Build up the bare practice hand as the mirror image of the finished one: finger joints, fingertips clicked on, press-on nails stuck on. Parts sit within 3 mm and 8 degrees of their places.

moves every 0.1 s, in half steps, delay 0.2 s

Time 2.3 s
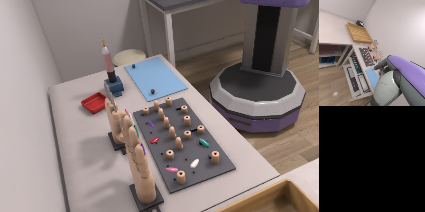C538 R582517503500600500447500415065t515490622i516603619m506536587r491532578l481532571e600485546

Re502496502
Re502496502
Re502496502
Re501494504
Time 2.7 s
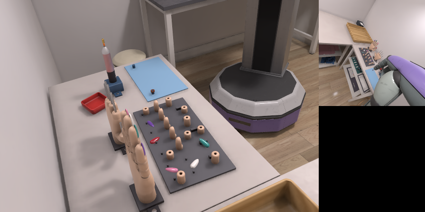C538 R582517503500600500447500415065t515490622i516603619m506536587r491532578l481532571e600484546

R498498502e502494502
Re502494502
Re499494504
R500498502e500496502
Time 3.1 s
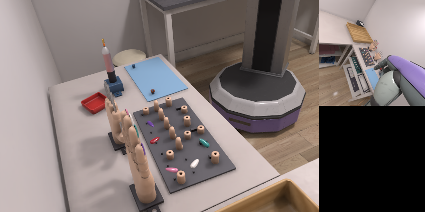C538 R582517503500600500447500415065t515490622i516603619m506536587r491532578l481532571e600483547

Re499494504
Re502496502
Re500496502
hold
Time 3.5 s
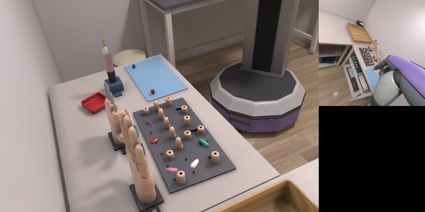C538 R582517503500600500447500415065t515490622i516603619m506536587r491532578l481532571e600482548

hold
hold
hold
hold
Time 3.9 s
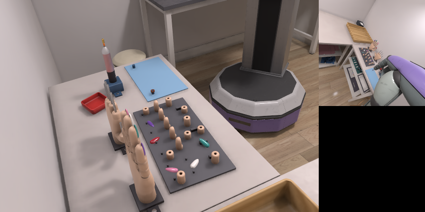C538 R582517503500600500447500415065t515490622i516603619m506536587r491532578l481532571e600482548

R485504504500502500500t500502500i500499500
R471514506t500505500i500496501
R450528509500504500500t500508500i500493502
R433540512500508500500t500510500i499491503
R416550518500510500500t500511500
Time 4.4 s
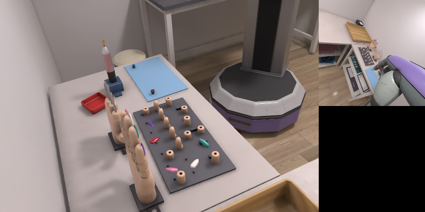C538 R580519504500600500446500416062t515492622i516602619m506536587r491532578l481532571e598483548

R410554523500510502500t500511500i500494501
R408556531502510502500t500511500i500494501
R408558535502512502500t500509500i500492501
R409558539500512500500t500507500i500492501
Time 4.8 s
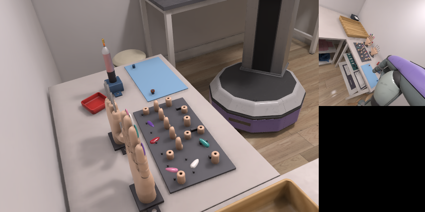C538 R564528506500600500441500419045t515505622i515593622m506536587r491532578l481532571e587491550

R411558543500512500500t500505500i500491501
R414558548500512502500t500504500i500490501
R415558552500512502500t500504500i500489500
R419556555500512502500t500505500i500490500
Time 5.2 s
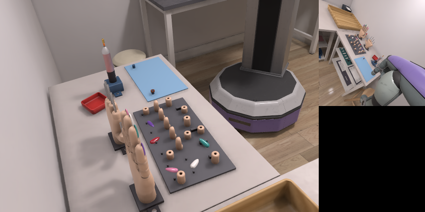C538 R546541514501600501435501424031t515514622i515583623m506536587r491532578l481532571e574501555

R420556559500512502500t500506500i500494500
R424556563500512502500t500506500i500496500
R427556566500512500500t500506500
R431556571500514500500t501509497i502486497m500499498r500499498l501500499
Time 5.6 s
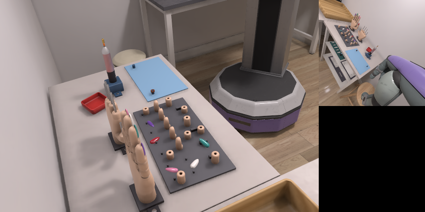C538 R529553524500600500429501429019t515520622i515571623m507536587r491532578l481532571e562512563

R434556573500514502500t500500499i500499500m499500500r500499500l501500500
R438556578500514502500t500501500i500499500
R442556578500514502500i499507501m500500501r500500501
R451550573502512502500
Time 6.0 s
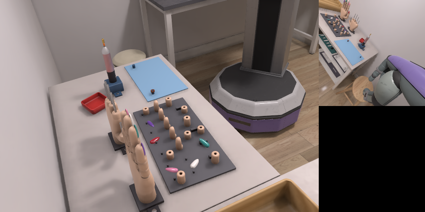C538 R514565538501600500423500436006t516528621i516562622m506536586r491531577l481532570e552521573

R460542565502510500500
R470530550500508500500
R481520536500506500500
R491510517
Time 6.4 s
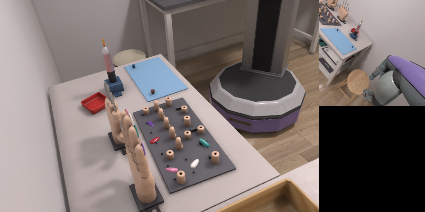C538 R504575552500600500418500443011t515526622i515569623m506536587r491531578l482532571e545530584

hold
hold
hold
R500498502
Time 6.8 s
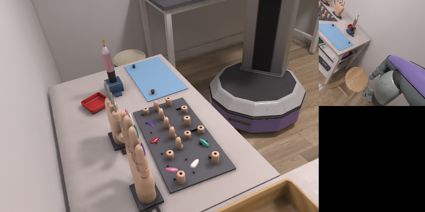C538 R501578557500600500417500445011t515527622i515569623m506536587r491531578l482532571e544532587

hold
B503502500
B509506500
B515510500
B521515500
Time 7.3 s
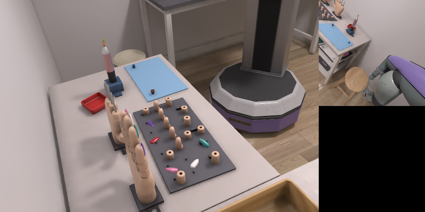C538 R501578557500600500417500445011t515527622i515569623m506536587r491531578l482532571e544532587

B527519500
B532522500
B537525500
B541529500
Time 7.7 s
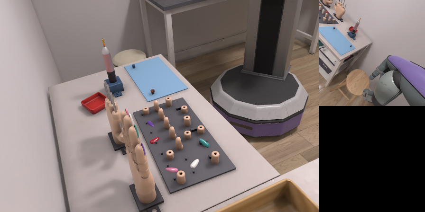C538 R501578546500600500417500445011t515527622i515569623m506536587r491531578l482532571e544532576

B546532500
B549535501
R500500498 B552536501
B554538500
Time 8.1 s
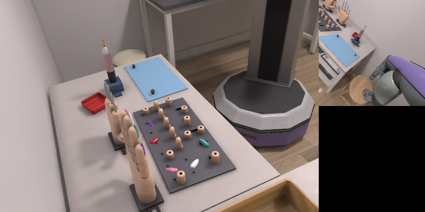C538 R502578524500600500417500445011t515527622i515569623m506536587r491531578l482532571e545532554

B557540500
B558540500
B559540500
B558540500
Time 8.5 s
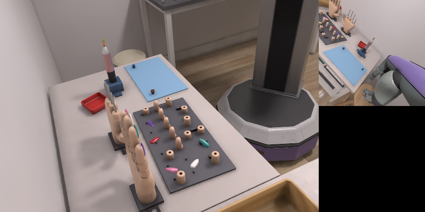C538 R504578495500600500417500445011t515527622i515569623m506536587r491531578l482532571e547532525

B557540500
B555539500
B554538500
B551535501
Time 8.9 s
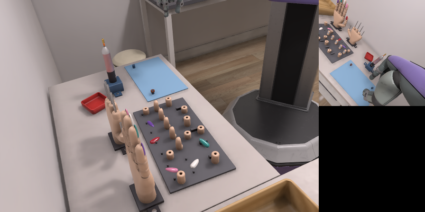C538 R506578464500600500417500445011t515527622i515569623m506536587r491531578l482532571e548532494

B548533501
B544530500
B540528500
B535524500
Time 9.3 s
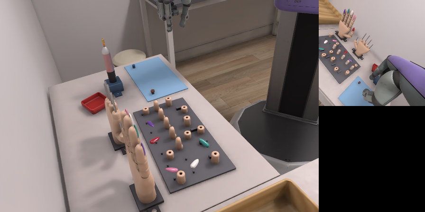C538 R507578436500600500417500445011t515527622i515569623m506536587r491531578l482532571e550532466

B529520500
B524517500
B518513500
B512509500
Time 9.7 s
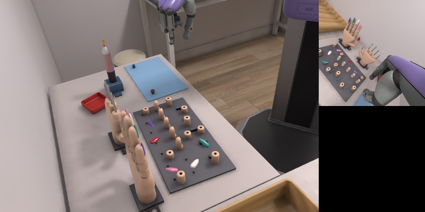C538 R508578417500600500417500445011t515527622i515569623m506536587r491531578l482532571e551532447

B506504500
hold
hold
hold
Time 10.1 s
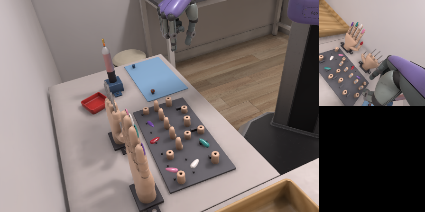C538 R509578409500600500417500445011t515527622i515569623m506536587r491531578l482532571e551532440

hold
R499494492502500500500
R499490480504502503500
R496498459506504503500
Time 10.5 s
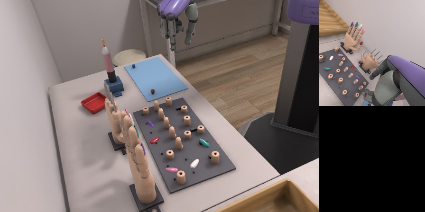C538 R508578410500600500417500445011t515527622i515569623m506536587r491531578l482532571e551532440

R494512443508504503500
R491528422509506505500
R491538410511506508500
R492546404511508508500
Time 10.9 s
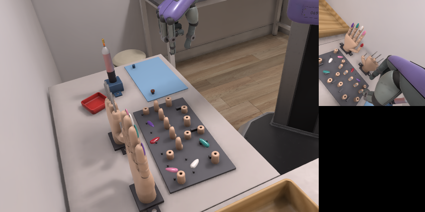C538 R508578402499600504416501446011t515527622i515569623m506536587r491531578l482532571e551532432

R492550404511508508500
R492554406511506506500
R492556406511506506500
R492556408511508508500
